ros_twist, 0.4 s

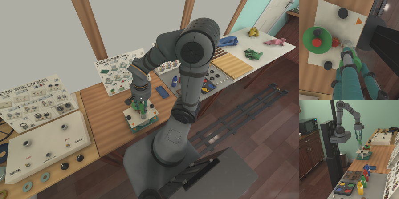R 333 -20 229, 0 0 -100, -50 -87 0, 43. Base. Head -31 55. Camera 2 132 838, 49 -29 -82, -52 -86 0

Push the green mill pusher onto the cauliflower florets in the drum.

twist: {linear: {x: 0.001, y: 0.002, z: -0.002}, angular: {x: 0.00, y: 0.00, z: 0.00}}
gripper: {position: 0.060}
cmd_vel: {linear: {x: 0.000, y: 0.000}, angular: {z: 0.000}}
head: {pan: 0.00, tilt: 0.00}
